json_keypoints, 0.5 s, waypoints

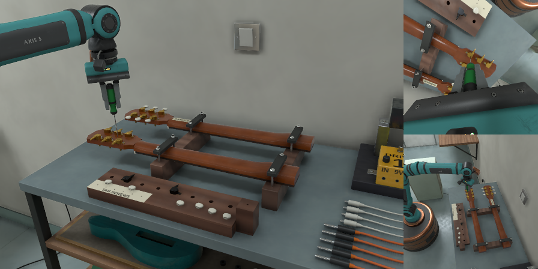R 723 -217 204, 1 0 -100, -65 76 -1, 20. Base. Camera -72 -845 555, 83 37 -42, 39 -92 -4
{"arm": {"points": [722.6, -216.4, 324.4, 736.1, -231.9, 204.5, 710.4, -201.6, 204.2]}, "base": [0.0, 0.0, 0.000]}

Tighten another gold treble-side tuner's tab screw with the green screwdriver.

{"arm": {"points": [722.8, -212.0, 323.7, 733.4, -208.0, 203.8, 714.1, -214.5, 203.6]}, "base": [-0.2, 0.0, 0.000]}
